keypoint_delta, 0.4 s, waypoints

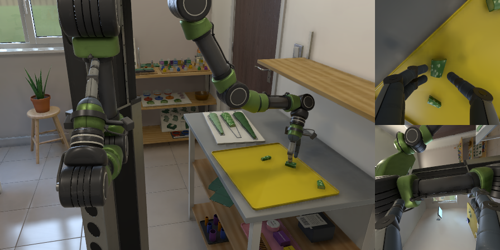R -202 227 702, -10 -14 98, -6 99 14, 126, tips 0 -75 146, 12 74 147, -12 74 147. L 456 681 1250, 0 100 0, -49 0 -87, 37, tips 0 27 146, 12 -27 147, -12 -27 147. Base. Camera 1530, 0 39 92, 100 0 0

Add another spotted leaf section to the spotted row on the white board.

R501500500499500500499500500 L502520499502499507496499494t500495500i500506500m500506500
